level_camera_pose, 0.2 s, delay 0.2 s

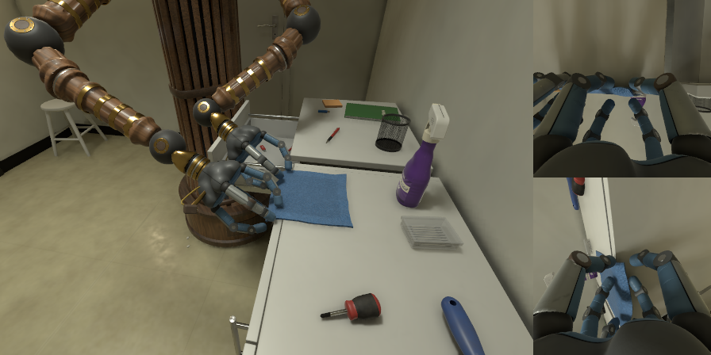R -1 426 440, 83 45 -33, -4 63 77, 42, tips 0 -30 179, 32 0 179, 0 32 179, -35 0 179. L 31 420 592, 74 45 -49, 12 63 76, 46, tips 0 31 180, 32 0 179, 0 -35 179, -32 0 179. Camera 1223, 0 59 81, 100 1 0
R500606360583545467496563577042t500500500i500500500m500500500r500500500 L508605398574545451512563576046t500500500i500500500m500500500r500500500

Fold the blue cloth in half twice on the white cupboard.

R500607360583545467496563577024t500510500i490500500m500490500r508500500 L508605398575545451512563576028t500490499i490500499m500509500r511500499
